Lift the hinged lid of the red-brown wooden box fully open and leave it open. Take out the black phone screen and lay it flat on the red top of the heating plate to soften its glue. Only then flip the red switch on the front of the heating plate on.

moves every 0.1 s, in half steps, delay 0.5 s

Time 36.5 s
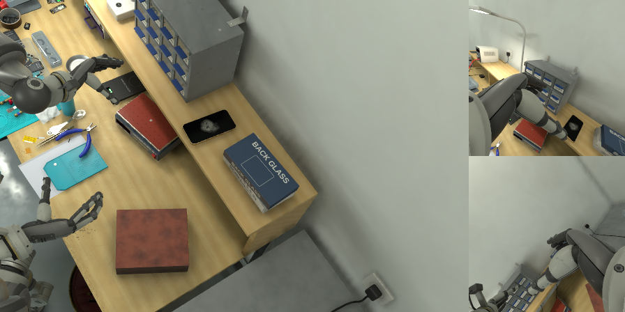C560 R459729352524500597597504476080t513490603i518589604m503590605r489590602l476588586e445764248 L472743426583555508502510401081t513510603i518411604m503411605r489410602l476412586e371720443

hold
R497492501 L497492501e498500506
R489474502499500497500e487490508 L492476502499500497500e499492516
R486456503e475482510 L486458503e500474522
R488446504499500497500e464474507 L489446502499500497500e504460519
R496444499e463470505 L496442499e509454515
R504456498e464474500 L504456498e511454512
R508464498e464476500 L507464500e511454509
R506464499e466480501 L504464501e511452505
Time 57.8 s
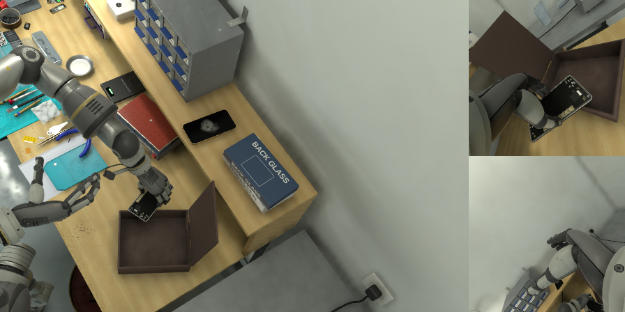C560 R459709352524500597597503476080t513490603i518589604m503590605r489590602l476588586e429754251 L494841401500600500415500552050t513492605i518430606m503428606r489435602l477433592e413771453

L491502557500464500500
L492500559500464500500
L491502561500464500500
L492502564500464500500
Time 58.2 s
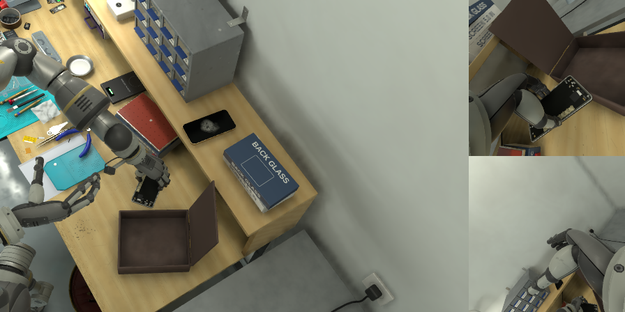C560 R459709352524500597597503476080t513490603i518589604m503590605r489590602l476588586e429754251 L492840414500600500403500523050t513492605i518430606m503428606r489435602l477433592e407767457

L492502567500462500500
L490502566500462500500
L489504567500464500500
L490504570500464500500
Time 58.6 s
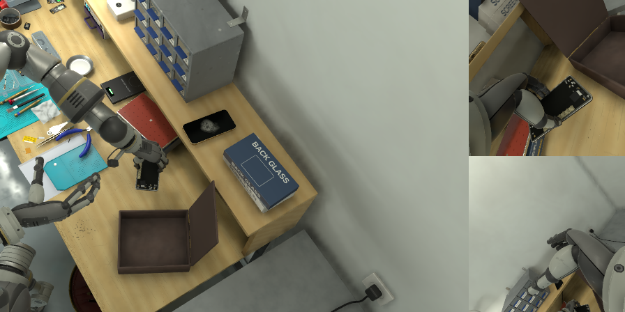C560 R459709352524500597597503476080t513490603i518589604m503590605r489590602l476588586e429754251 L491841426500600500400500496050t513492605i518430606m503428606r489435602l477433592e403764459

L491504568500464500500
L491502568502464501500
L491502568502464501500
L491502568500464500500
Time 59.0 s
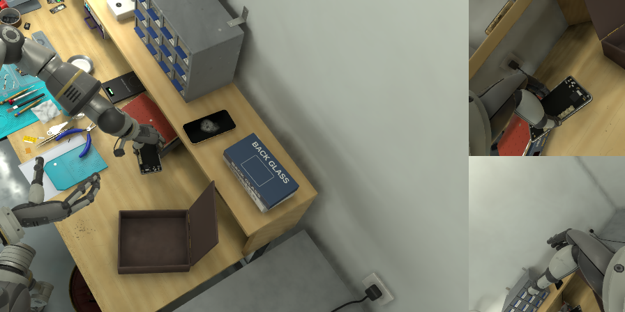C560 R459709352524500597597503476080t513490603i518589604m503590605r489590602l476588586e429754251 L489841439500600500404500472050t513492605i518430606m503428606r489435602l477433592e401762460

L490504566500466500500
L493502555500472500500
L495502540500478500500
L497502522
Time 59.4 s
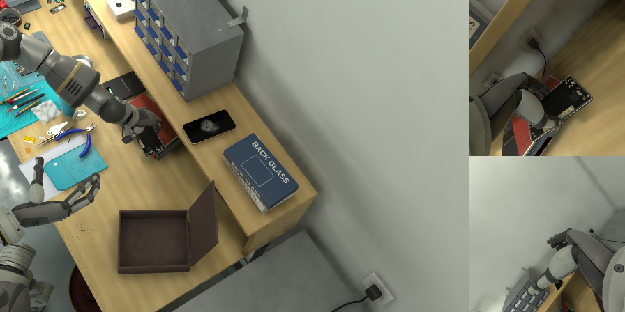C560 R459709352524500597597503476080t513490603i518589604m503590605r489590602l476588586e429754251 L487842456500600500417500444050t513492605i518430606m503428606r489435602l477433592e400760461

hold
hold
hold
L509508504500498500500
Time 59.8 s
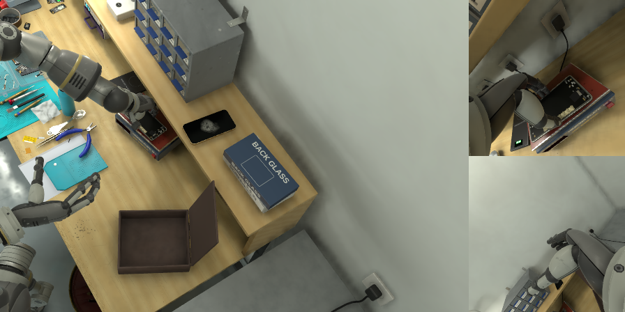C560 R459709352524500597597503476080t513490603i518589604m503590605r489590602l476588586e429754251 L485842468500600500431500427050t513492605i518430606m503428606r489435602l477433592e400760461

L518518509
L521522509
L517520507e518516490
L509516504
L503512502
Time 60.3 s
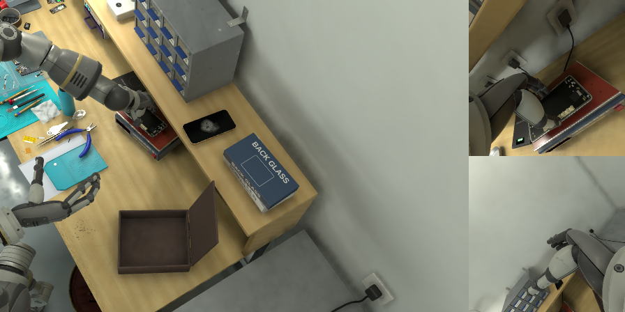C560 R459709352524500597597503476080t513490603i518589604m503590605r489590602l476588586e429754251 L485843469500600500432500427050t513492605i518430606m503428606r489435602l477433592e400760461

hold
hold
L500506500
hold
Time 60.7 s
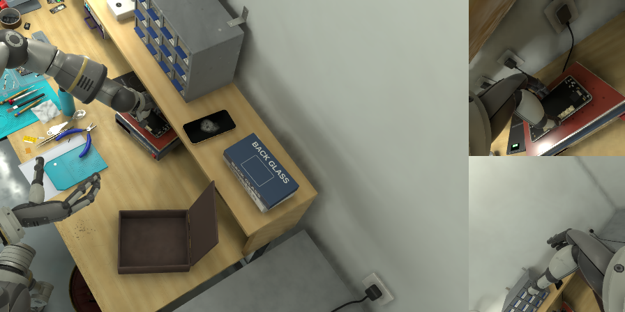C560 R459709352524500597597503476080t513490603i518589604m503590605r489590602l476588586e429754251 L489847471500600500433500426050t513492605i518430606m503428606r489435602l477433592e404765459

hold
L500502500
L498498499t501486499i500506500
Lt501492500i500501500m500502500r500496501l500496500
L500498500t500504501i500492501m500494500r500487501l500491499
Lt500512500i500487500m500489500r500483500l500485497
Lt500515499i500487499m500488499r500486499
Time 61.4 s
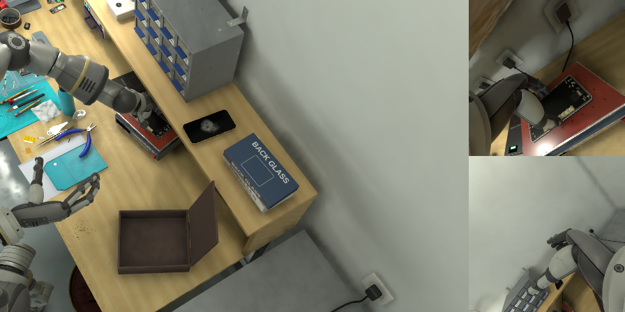C560 R459709351524500597597503476080t513490603i518589604m503590605r489590602l476588586e429754251 L489848471500600500433500426050t512492605i518431606m503429606r489435602l477433592e404766458

Lt500510499r500492499
Lm500497499l500497499
hold
hold
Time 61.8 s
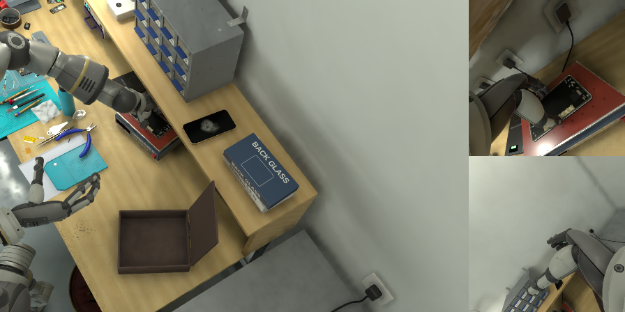C560 R459709352524500597597503476080t513490603i518589604m503590605r489590602l476588586e429754251 L489847471500600500433500426059t513495606i518423607m503424606r489424603l477424591e404765459

L497490498504500498500
L493480496509500494500t500502500i500499500m500499500r500498500l499498499
L483474489515500488500t500504499i500496499m500496500r500496500l499496498
L473476482518500483500t500501500i500499500m500499500r500499500l499498499
L468482476523500479500t500503499i500497499m500496500r500497500l500496498
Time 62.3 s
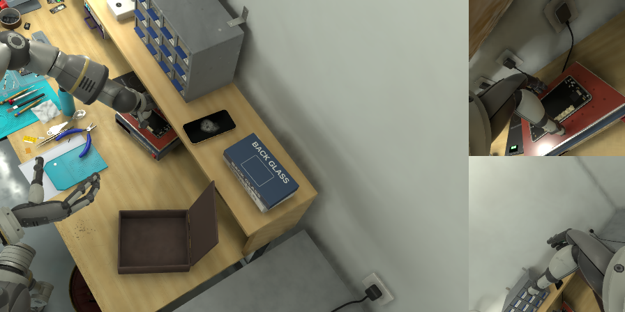C560 R459709352524500597597503476080t513490603i518589604m503590605r489590602l476588586e429754251 L489847471500600500433500426077t513505605i518416605m503416605r489416602l477417589e404765459

L467490471527500477500t500503499i500497499r500497500
L471502467528500475500
L480510468526500474500i500499500
L497516465526500474500
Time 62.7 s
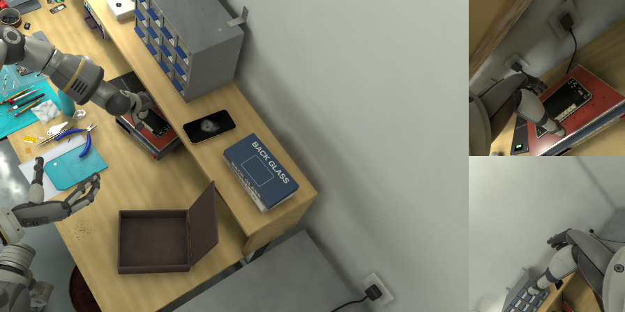C560 R459709352524500597597503476080t513490603i518589604m503590605r489590602l476588586e429754251 L486842469508599510433513427081t512508604i518414605m503414605r489413602l476415587e400761461

L515520459528500475500
L527524455528500475500
L537526455528500475500
L541526455528500475500
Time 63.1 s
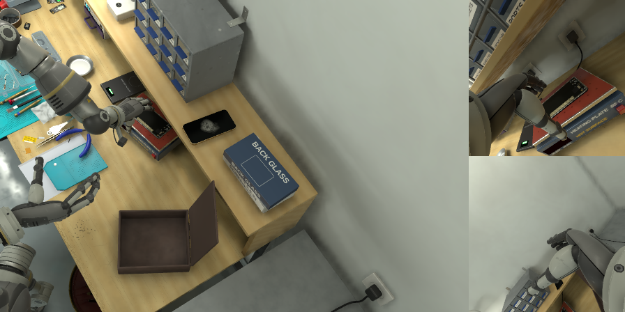C560 R459709352524500597597503476080t513490603i518589604m503590605r489590602l476588586e429754251 L481842463526592529438539432081t512511603i518411604m503411605r489410602l477413586e398762461

L540526457525500476500
L530522465519500482500
L522514474513502487500e523536465
L512506486507502493500e516516479
